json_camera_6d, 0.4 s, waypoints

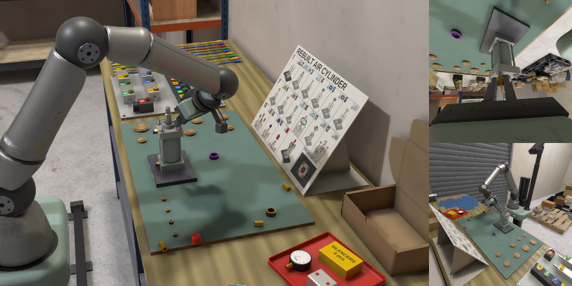R -92 -60 1382, -50 37 78, -70 35 -62, 15. Base. Camera 1667, -1 -87 -49
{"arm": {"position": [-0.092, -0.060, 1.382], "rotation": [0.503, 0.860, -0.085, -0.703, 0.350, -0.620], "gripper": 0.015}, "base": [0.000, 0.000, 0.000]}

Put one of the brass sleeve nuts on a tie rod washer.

{"arm": {"position": [-0.092, -0.056, 1.384], "rotation": [0.503, 0.860, -0.085, -0.703, 0.349, -0.620], "gripper": 0.010}, "base": [0.000, 0.000, 0.000]}
